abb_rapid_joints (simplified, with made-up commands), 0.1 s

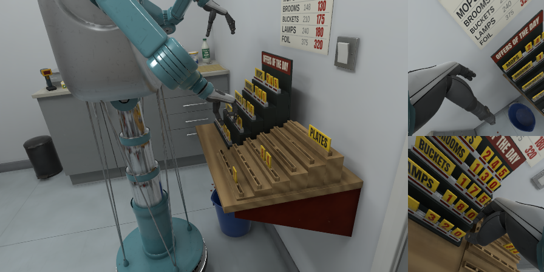R joints 37 35 -91 108 -8 -77 97, 367 -125 109, 11 0 -99, 99 -8 11, 18, tips 15 24 124, 15 70 126, 7 43 73. L joints 48 46 -38 129 43 -101 53, 433 221 398, 0 0 -100, -100 0 0, 96, tips 15 12 123, 21 -106 124, 4 -106 125. Torso joints 542. Base. Camera 164 -1015 479, 11 90 -42, 98 -16 -9
T_ROB_R: MoveAbsJ [37.4,34.9,-91.3,108.3,-7.5,-76.6,96.9], v10, fine, tool0;
T_ROB_R: g_MoveTo 17.7;
T_ROB_R: Set_thumb [15.1,23.9,124.4];
T_ROB_R: Set_index [14.9,69.8,125.8];
T_ROB_R: Set_middle [6.7,43.3,72.6];
T_ROB_L: MoveAbsJ [47.7,46.3,-38.3,128.8,42.7,-100.9,53.3], v10, fine, tool0;
T_ROB_L: g_MoveTo 96.0;
T_ROB_L: Set_thumb [15.2,12.0,123.1];
T_ROB_L: Set_index [21.2,-105.7,124.2];
T_ROB_L: Set_middle [4.1,-106.2,125.3];
Set_torso [541.8];
Set_base [0.0,0.0,0.0];

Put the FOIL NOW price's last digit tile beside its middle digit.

T_ROB_R: MoveAbsJ [40.1,42.2,-89.5,119.2,-3.6,-80.1,94.1], v500, fine, tool0;
T_ROB_R: g_MoveTo 18.1;
T_ROB_R: Set_thumb [15.2,23.5,124.5];
T_ROB_R: Set_index [14.8,70.0,125.8];
T_ROB_R: Set_middle [5.7,43.2,74.2];
T_ROB_L: MoveAbsJ [47.7,46.3,-38.4,128.9,42.6,-100.8,53.3], v10, fine, tool0;
Set_torso [542.7];
